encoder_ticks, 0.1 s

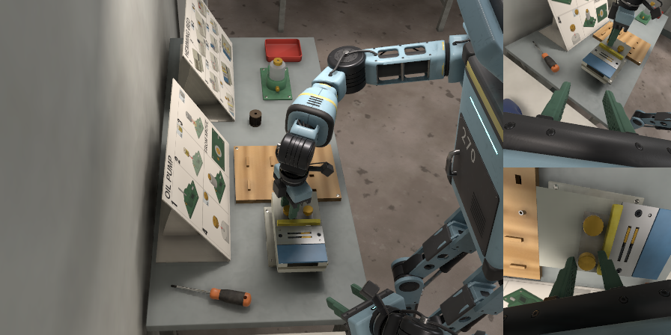R joints 89 14 -87 79 78 -87 43, 501 -35 101, 0 1 -100, -38 93 1, 33. L joints 104 84 -103 118 -54 35 -52, 428 280 218, 37 -73 -58, -89 -46 0, 50. Torso joints 497. Base. Camera 667 791 1193, -5 -66 -75, -100 5 3
3065,2205,1058,2944,2930,1061,2535,33,3228,3002,875,3395,1429,2449,1454,50,497,0,0,2048

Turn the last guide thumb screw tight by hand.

3077,2205,1037,2943,2945,1078,2201,33,3227,3001,873,3394,1430,2448,1452,50,498,0,0,2048
